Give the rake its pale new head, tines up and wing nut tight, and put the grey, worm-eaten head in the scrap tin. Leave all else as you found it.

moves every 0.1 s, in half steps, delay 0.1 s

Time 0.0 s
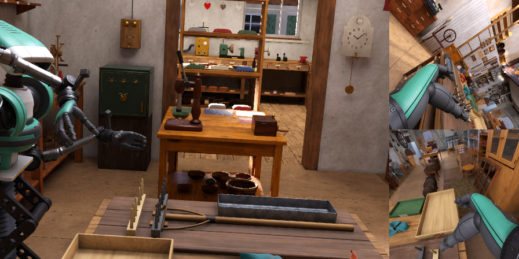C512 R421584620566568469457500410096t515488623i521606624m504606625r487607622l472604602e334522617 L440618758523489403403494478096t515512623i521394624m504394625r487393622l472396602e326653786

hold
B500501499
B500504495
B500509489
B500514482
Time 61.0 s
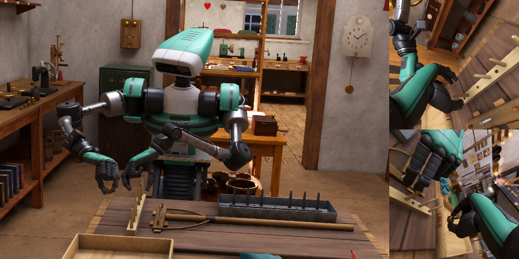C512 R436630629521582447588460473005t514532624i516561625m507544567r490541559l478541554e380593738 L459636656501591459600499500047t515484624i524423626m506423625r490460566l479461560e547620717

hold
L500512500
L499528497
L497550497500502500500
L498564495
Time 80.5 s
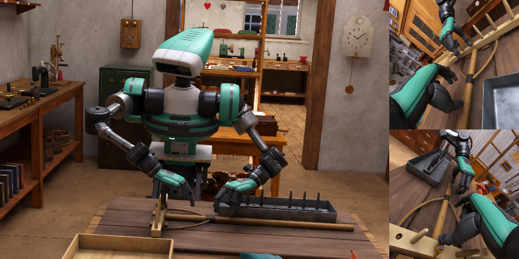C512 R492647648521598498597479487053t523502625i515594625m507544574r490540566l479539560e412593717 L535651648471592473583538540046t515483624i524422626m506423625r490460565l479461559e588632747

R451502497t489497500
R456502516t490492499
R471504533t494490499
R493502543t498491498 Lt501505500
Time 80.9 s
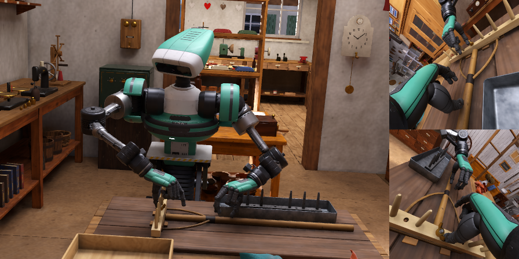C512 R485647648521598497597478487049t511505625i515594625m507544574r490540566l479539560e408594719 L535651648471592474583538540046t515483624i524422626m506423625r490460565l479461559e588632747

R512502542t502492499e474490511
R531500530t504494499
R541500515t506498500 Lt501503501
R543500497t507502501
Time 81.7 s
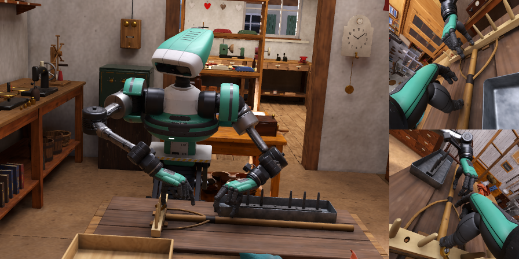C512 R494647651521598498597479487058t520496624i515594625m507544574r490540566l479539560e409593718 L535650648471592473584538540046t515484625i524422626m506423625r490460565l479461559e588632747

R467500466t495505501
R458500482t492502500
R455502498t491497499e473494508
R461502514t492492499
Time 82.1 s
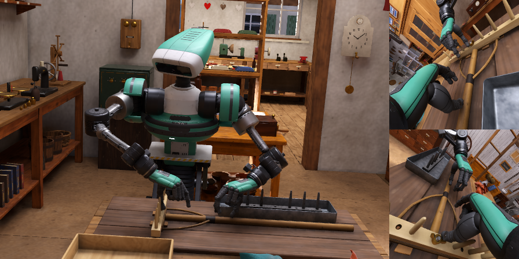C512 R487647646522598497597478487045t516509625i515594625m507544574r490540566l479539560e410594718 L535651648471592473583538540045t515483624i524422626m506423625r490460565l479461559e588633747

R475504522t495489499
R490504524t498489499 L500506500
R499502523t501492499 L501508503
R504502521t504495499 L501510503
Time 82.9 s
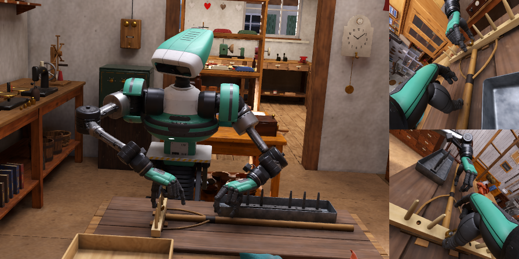C512 R485648654521598497597479487060t512494623i515594625m507544574r490540566l479539560e402593721 L535651648471592473584538540046t515483624i524422626m506423625r490460565l479461559e588633747

R517500507t505505501
R518500503t503507501
R520498498t501507501
R520498493t499506501 Lt502506501
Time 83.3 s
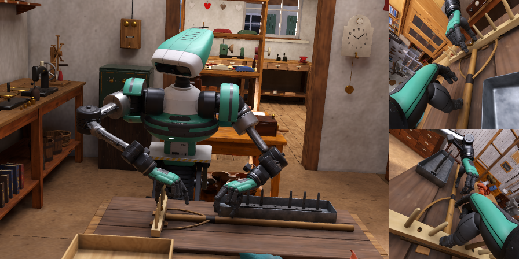C512 R489648655521598497597479487056t519498624i515594625m507544574r490540566l479539560e404593720 L535651648471592473584538540045t514483624i524422626m506423625r490460565l479461559e588633747

R515500489t498503501
R510502491t497500500
Rt497498500 Lt502507500
hold
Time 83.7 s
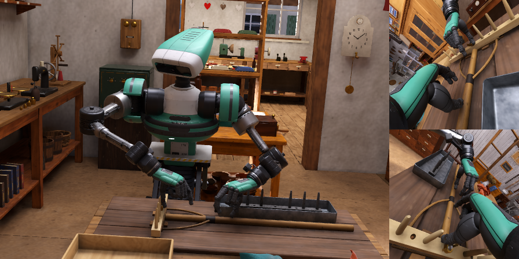C512 R492648654521598497597479487053t516501625i515594625m507544574r490540566l479539560e406593719 L535651648471592473584538540045t515482625i524422626m506423625r490460565l479461559e588633747

Lt502508500
hold
R505500493
R510500487
R510500482
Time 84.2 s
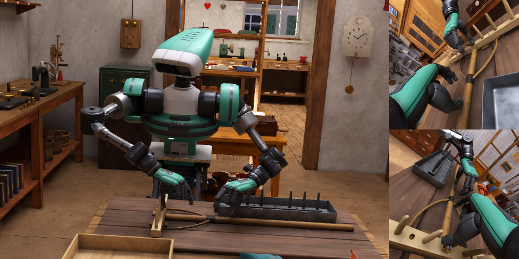C512 R493648653521598497597479487055t516499625i515594625m507544574r490540566l479539560e408594718 L535651648471592473584538540046t515483624i524422626m506423625r490460565l479461559e588633747

R503500482
R499500482e516494494
R498500484
R496500485t499500499 L500510500t502508501
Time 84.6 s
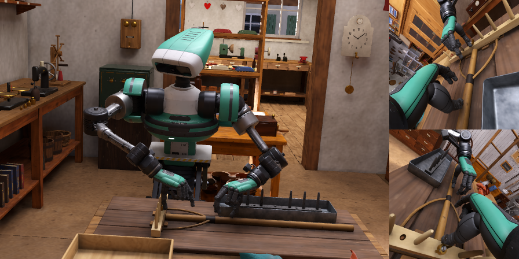C512 R493648650521598498597478487054t515500625i515594625m507544574r490540566l479539560e410594717 L535651648471592473584538540046t515483624i524422626m506423625r490460565l479461559e588633747

R494502489t499499499 L500512500
R492500488
R488500486 Lt502509500
R486500487t496496499 L498512499
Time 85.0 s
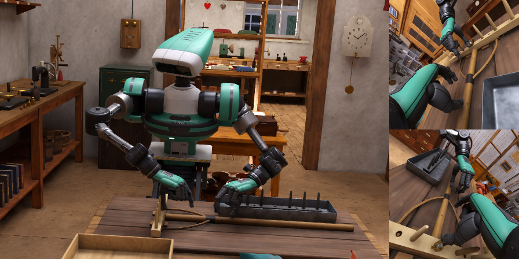C512 R492648648521598498597479487052t519502625i515594625m507544574r490540566l479539560e412594717 L535651648471592473584538540045t515482624i524422626m506423625r490460565l479461559e588632747

R483500488t494494499 Lt502510500
R478500491t492492499
R475502493t490490499
R473502497t489486498
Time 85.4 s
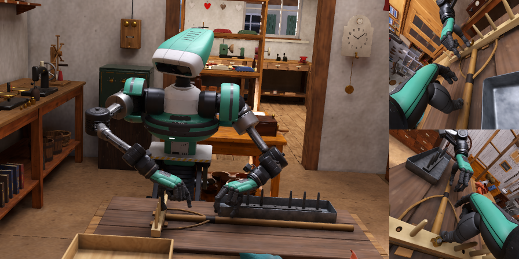C512 R490647647522598498597478487044t521510625i515594625m507544574r490540566l479539560e411594717 L535651648471592473583538540045t515482624i524422626m506423625r490460565l479461559e588632747

R471502501t488482497 Lt502511501
R474502500t488478496
Rt489473496
Rt490468495 Lt502512501
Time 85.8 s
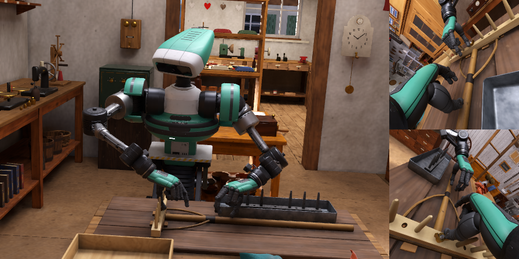C512 R488647648522597497597478487038t516516625i515594625m507544574r490540566l479539560e409594718 L535651648471592473583538540045t515482624i524422626m506423625r490460565l479461559e588632747

Rt490465494
Rt490463492
R480502491t491461490 Lt501513501
R481502488t492462490
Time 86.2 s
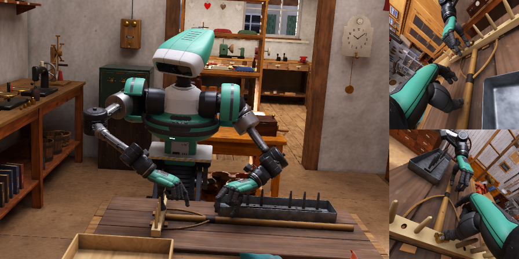C512 R489647648523597498597477487041t514513626i515594625m507544574r490540566l479539560e409594718 L535651648471592473583538540044t516482624i524422626m506423625r490460565l479461559e588632747

R485504485t493464490
R487504486t495469491
R488504486t495473492 Lt501514500
R491504485t496476493
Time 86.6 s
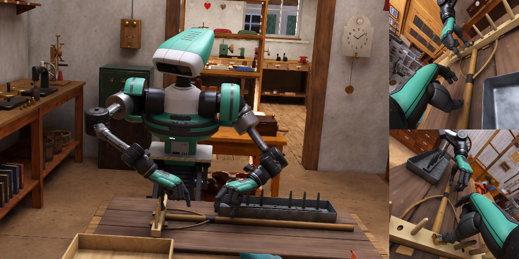C512 R490647647522597498597478487049t516505626i515594625m507544574r490540566l479539560e411594717 L535651648471592473583538540045t515482625i524422626m506423625r490460565l479461559e588632747

R490504487t495480494
R489504489t494485495
Rt493486495
hold
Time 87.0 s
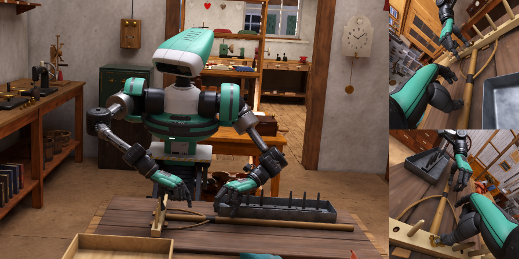C512 R491647646522598498597478486051t520503624i515594625m507544574r490540566l479539560e413594717 L535650648471592473583538540046t515484624i524422626m506423625r490460565l479461559e588632747

Rt491486496
Rt490485496
hold
Rt490485497
R489504495t489485497 Lt501513500
R496504500
R501504503
R507504499
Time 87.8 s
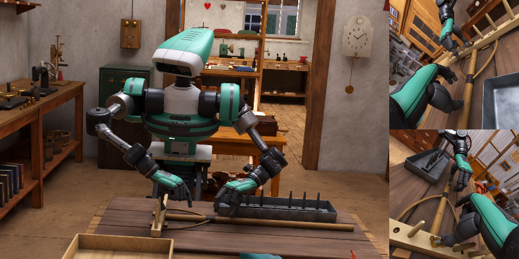C512 R491647647521598498597478487054t516500623i515594625m507544574r490540566l479539560e413594717 L535651648471592473583538540046t515484624i524422626m506423625r490460565l479461559e588632747

R512504498 Lt502512500
R513502499
R511498500t496494498
R508492501 Lt502511500
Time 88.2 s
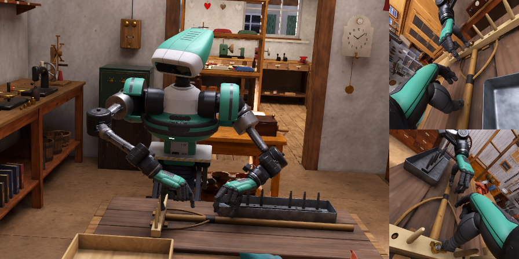C512 R494647647521598497597479487063t510491621i515594625m507544574r490540566l479539560e414594716 L535650648471592473584538540047t515485624i524422626m506423625r490460565l479461559e588632747

R506480502t501499499e497482497 Lt502510500
R502464501t504508503
R495446502t505510504 L502510501t502509500
R487430505t504510504 L502506501
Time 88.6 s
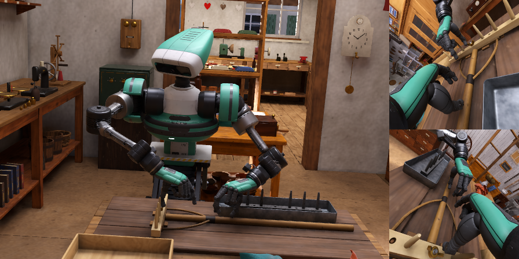C512 R494643647521598497597478487064t511491621i515594625m507544574r490540566l479539560e413591716 L535651648471592473584538540047t515485624i524422626m506423625r490460565l479461559e588633747

R474428511496504500500t502504502 L501494503
R458438517488508497500 L500476504
R440452522482512492500e409474544 L502454516496500500500t500504501
R427460528476514490500 L502438536489500500500t499494501
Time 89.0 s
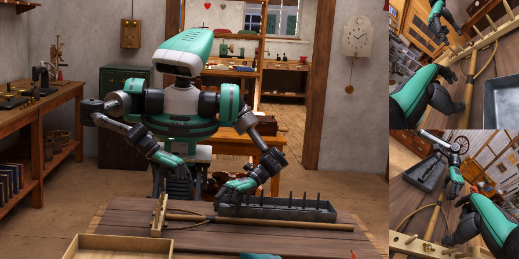C512 R489629649522597493596477485055t515499625i515594625m507544574r490540566l479539560e404585719 L535649648471592474584538540055t517492624i524422626m506423625r490460565l479461559e588632747

R424466531472516490500 L505432559483500499500t498491500
R424470531472518490500 L508430573478500500500
R427470530472518490500 L509428580475500498500
R427470528472516490500 L509428582475500498500t500498500
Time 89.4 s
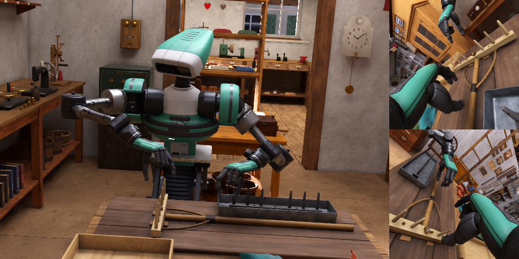C512 R474621654526592471592467479055t515499625i515594625m507544574r490540566l479539560e383582733 L536635658472589463584541536048t515485624i524422626m506423625r490460565l479461559e596630757

R433474526474514489500e441498582 L506432577477500497500
R440478522478514491500e457498571 L506442568481500498500
R456482516483510493500 L506454553486500498500
R472488510490506498500 L506470533489500500500
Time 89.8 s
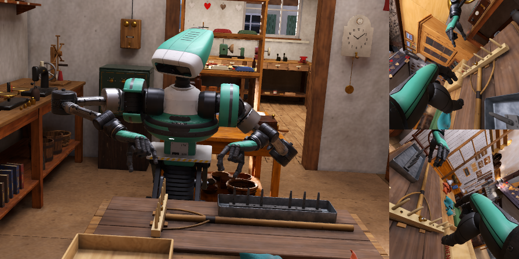C512 R459615659528582450587457476055t515499625i515594625m507544574r490540566l479539560e371582750 L537621674474582448585545528046t515484624i524422626m506423625r490460565l479461559e602628772

R485498504496504498500 L504486517
R496498500498502499500
R498500499
hold
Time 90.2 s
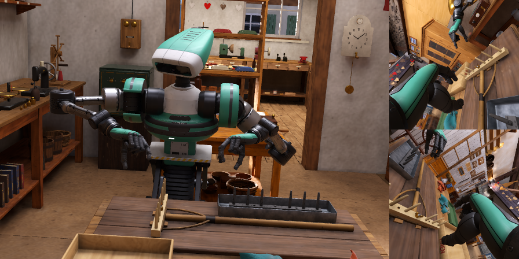C512 R455613660527579445585454476055t515499625i515594625m507544574r490540566l479539560e368583755 L538616679474579444585546526046t515484624i524422626m506423625r490460565l479461559e602629776

L500498500
hold
hold
hold
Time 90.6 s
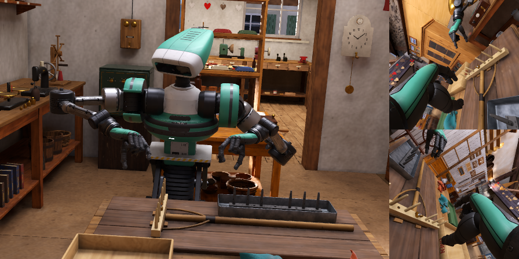C512 R455613660527579445585454476055t515499625i515594625m507544574r490540566l479539560e368583755 L538616679474579445585546526046t515484624i524422626m506423625r490460565l479461559e602629776

hold
hold
hold
hold
